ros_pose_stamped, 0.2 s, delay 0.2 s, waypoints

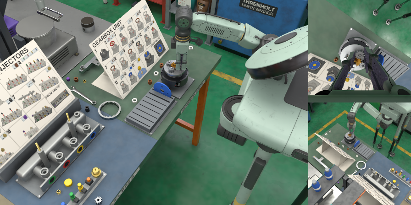R 572 -219 146, 0 0 -100, -49 87 0, 25. Base. Camera 114 749 1143, 34 -55 -77, -86 -52 -1
pose: {position: {x: 0.5724, y: -0.2186, z: 0.1457}, orientation: {x: 0.252, y: -0.968, z: -0.001, w: 0.001}}
gripper: {position: 0.0246}
base: {forward: 0.0000, left: 0.0000, turn_left: 0.000}

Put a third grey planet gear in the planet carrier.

pose: {position: {x: 0.5723, y: -0.2186, z: 0.1443}, orientation: {x: 0.247, y: -0.969, z: 0.000, w: 0.001}}
gripper: {position: 0.0000}
base: {forward: -0.0003, left: 0.0005, turn_left: 0.000}
